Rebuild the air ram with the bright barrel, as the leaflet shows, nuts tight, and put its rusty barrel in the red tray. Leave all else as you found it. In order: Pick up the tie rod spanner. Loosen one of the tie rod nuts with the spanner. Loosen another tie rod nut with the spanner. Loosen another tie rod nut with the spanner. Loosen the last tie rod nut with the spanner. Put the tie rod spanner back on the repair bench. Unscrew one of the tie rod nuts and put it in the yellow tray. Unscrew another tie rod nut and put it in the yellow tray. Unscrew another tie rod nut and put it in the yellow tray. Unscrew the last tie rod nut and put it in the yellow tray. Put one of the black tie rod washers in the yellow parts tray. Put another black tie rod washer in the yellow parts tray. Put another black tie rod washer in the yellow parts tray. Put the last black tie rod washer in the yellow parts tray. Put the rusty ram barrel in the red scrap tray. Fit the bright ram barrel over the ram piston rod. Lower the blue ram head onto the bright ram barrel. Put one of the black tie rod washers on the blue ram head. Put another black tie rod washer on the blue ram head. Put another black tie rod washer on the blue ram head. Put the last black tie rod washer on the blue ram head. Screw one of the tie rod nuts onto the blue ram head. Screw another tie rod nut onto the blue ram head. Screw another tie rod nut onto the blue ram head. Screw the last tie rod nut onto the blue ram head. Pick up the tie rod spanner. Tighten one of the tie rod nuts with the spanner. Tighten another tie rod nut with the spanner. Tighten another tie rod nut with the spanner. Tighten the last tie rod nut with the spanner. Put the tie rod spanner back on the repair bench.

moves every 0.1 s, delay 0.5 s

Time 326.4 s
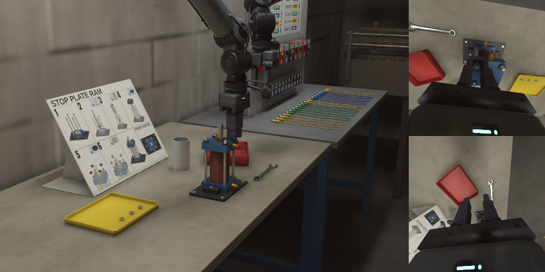C515 R546578687500600500590500457030e602480725 L523601621500600500451500413020e483479586

L500500500500446500500
L500500500500442500500
L500500500501442500500
L500500500501442500500
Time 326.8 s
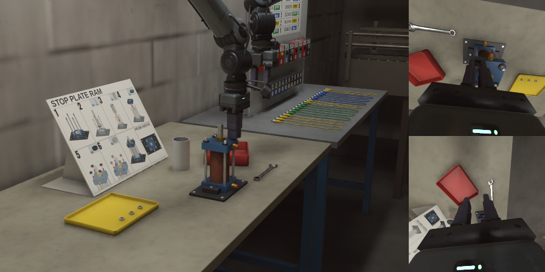C515 R546578687500600500590500457030e602480725 L523601621500600500453500412013e483479586

L500500500500442499500
L500500499500442499500
L500500499500441500500
L501500499500441500500
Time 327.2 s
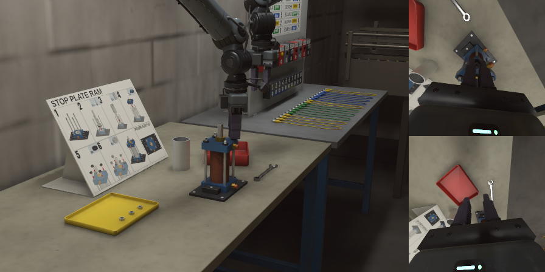C515 R546578687500600500590500457030e602480726 L523601621499600500530500405013e481487579

L501500499500442500500
L501500499500442500500
L501500499500442500500
L501500499500442499500
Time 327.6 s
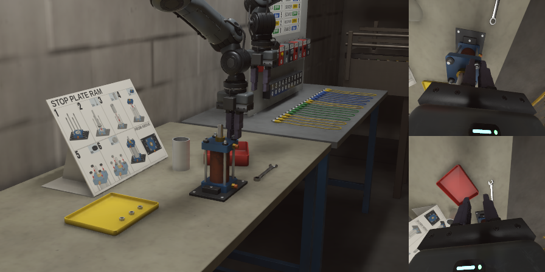C515 R546578687500600500590500457030e602480725 L523601621500600500593500464013e481496571

L501500499500442499500
L501500499500442500500e506509494
L501500499500442500500e501501499
L502500500500441500500e501501500
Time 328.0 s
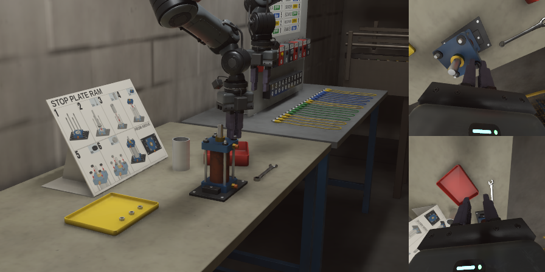C515 R546578687500600500590500457030e602480725 L523601621499600500586500551013e484505564

L502500500500441500500e500500501
L501500500500442499500e499499501
L501500500500442499500e500500499
L501500500500442500500e501501499
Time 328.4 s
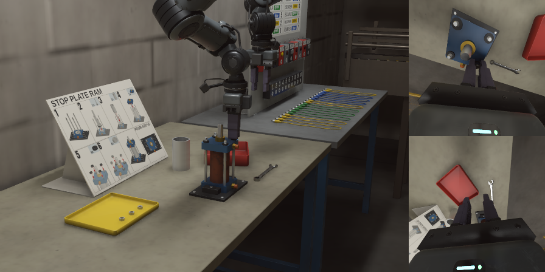C515 R546578687500600500590500457030e602480725 L523601621500600500514500599013e487512560

L501500500500441500500e501501500
L501500500500441500500e501502499
L501500500500442500500e500501499
L501500500501442500500e499499500
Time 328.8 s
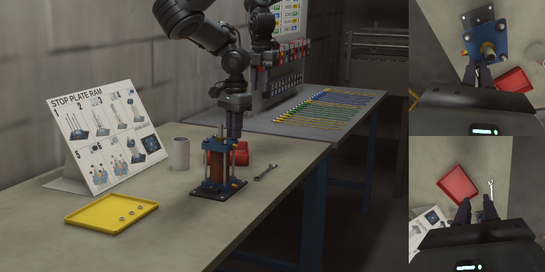C515 R546579687500600500590500457030e602480725 L523601621500600500431500573013e487511560

L501500500501441500500e501502498
L501500500500441499500
L500500500500455499510
L500500500500479500508
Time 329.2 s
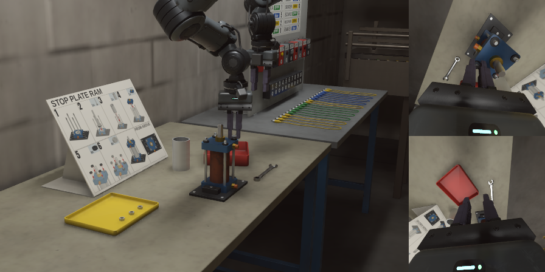C515 R546579687500600500590500457030e602480725 L523601621500600500400500491013e487512560

L500500500500495500500
hold
hold
hold
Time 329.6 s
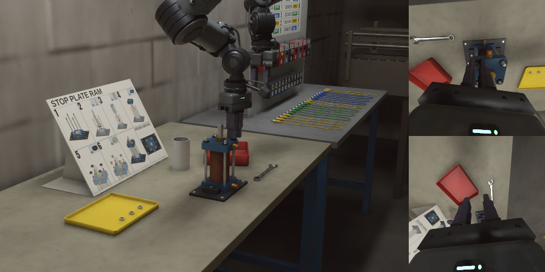C515 R546578687500600500590500457030e602480725 L523601621500600500442500418013e489514558

hold
hold
hold
L500500500500523500500
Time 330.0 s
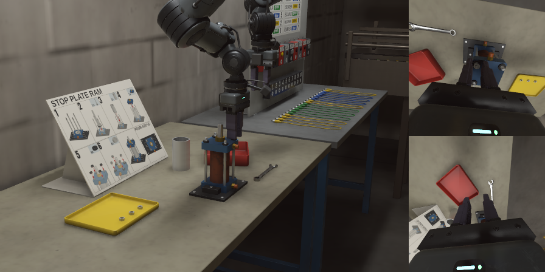C515 R546578687500600500590500457030e602480725 L523601621500600500451500413021e490516557

L500500500500547500500e490486509
L499500501500554500500
L499500500500554500500
L500500500500555500500
L500499500500555500500e491482513
L500499500500554500500
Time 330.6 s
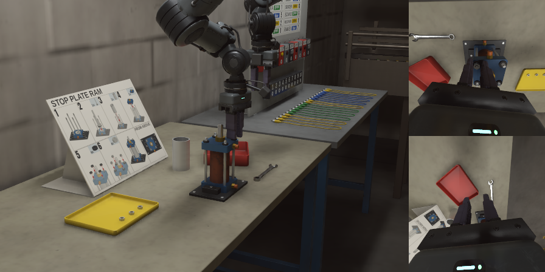C515 R546578687500600500590500457030e602480725 L523601621500600500431500427021e489515558

L500500500500554500500
L500500500500555500500e494481515
L500500500500554500500
L500500500500554500500
